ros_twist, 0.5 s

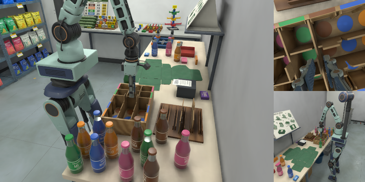R 368 -14 119, 0 0 -100, 8 -100 0, 22. Base. Camera 617 -853 655, -22 83 -52, 97 26 0

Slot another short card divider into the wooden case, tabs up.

twist: {linear: {x: 0.036, y: -0.005, z: 0.071}, angular: {x: 0.00, y: 0.00, z: 0.17}}
gripper: {position: 0.022}
cmd_vel: {linear: {x: 0.000, y: 0.000}, angular: {z: 0.000}}
